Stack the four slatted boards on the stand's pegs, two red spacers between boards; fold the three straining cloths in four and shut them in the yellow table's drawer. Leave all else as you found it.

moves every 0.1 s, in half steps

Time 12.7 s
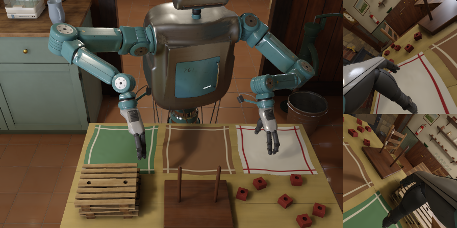C538 R470713476500600500531500405096t515488623i521606624m504606625e402642534 L588731501500600500469500595096t515512623i521394624m504394625e634698573

hold
B501499495
B504495481
B508489464
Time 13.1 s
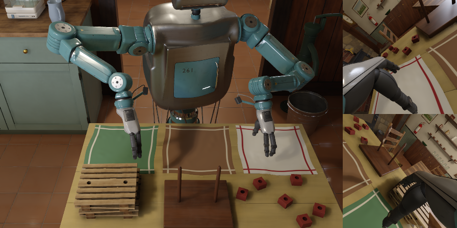C538 R467713476500600500529500404096t515488623i521606624m504606625e399642535 L585731498500600500471500596096t515512623i521394624m504394625e632698569

B511485449
B512483441
B513482439
B512484443
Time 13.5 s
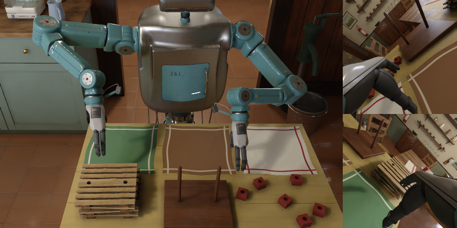C538 R434713480500600500510500400096t515488623i521606624m504606625e382642549 L555731478500600500490500600096t515512623i521394624m504394625e617698542

B510487453
B507491468
B503496485
hold
